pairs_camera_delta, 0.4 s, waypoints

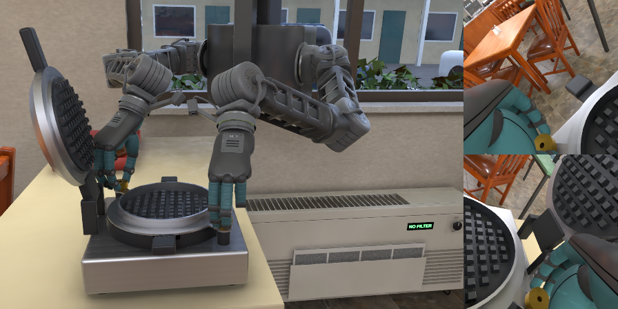R -221 53 823, -2 96 29, -57 23 -79, 20, tips 9 29 124, 25 63 125, 6 64 125, -10 42 58. L -14 101 674, -1 96 29, 9 -29 95, 20, tips 21 -29 124, 23 -64 125, 6 -64 125, -10 -41 58. Base. Camera 1261, 2 -96 -29

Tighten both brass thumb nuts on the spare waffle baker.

R: position x=-2 y=+1 z=+0 rotation rx=-0.5 ry=+35.8 rz=+11.0 grip=-20 thumb thumb_x=+13 thumb_y=+32 thumb_z=-13 index index_x=-3 index_y=-14 index_z=-5 middle middle_x=-1 middle_y=-14 middle_z=-5 ring ring_x=+0 ring_y=+1 ring_z=-2 | L: position x=+0 y=+0 z=+0 rotation rx=-0.2 ry=+15.4 rz=+5.1 grip=-15 thumb thumb_x=-7 thumb_y=-30 thumb_z=-13 index index_x=-1 index_y=+15 index_z=-5 middle middle_x=+0 middle_y=+14 middle_z=-7 ring ring_x=+0 ring_y=-1 ring_z=-2 | base forward=+0 left=+0 turn_left=+0.0
